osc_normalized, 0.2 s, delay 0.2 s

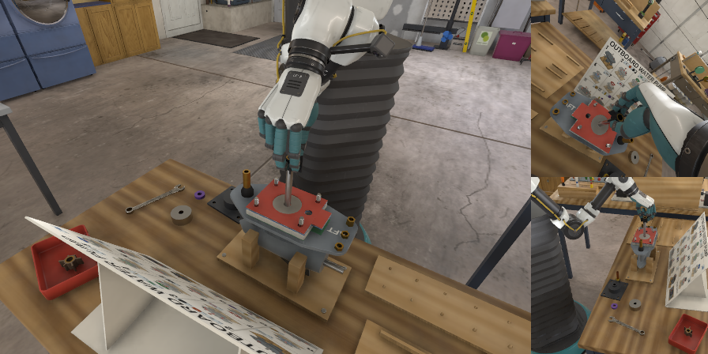R 508 -323 291, 0 0 -100, 77 -64 0, 15, tips 16 30 125, 24 58 125, 6 61 126, -10 41 64, -21 39 58. Base. Camera 891 -458 562, -77 18 -61, 21 98 1

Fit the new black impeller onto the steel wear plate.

[0.000, 0.000, 0.000, 0.000, 0.000, 0.000, 0.75, 0.000, 0.000, 0.000, 0.000, 0.000, 0.000, 0.000, 0.000, 0.000, 0.000, 0.000, 0.000, 0.000, 0.000, 0.000, 0.000, 0.000, 0.000]
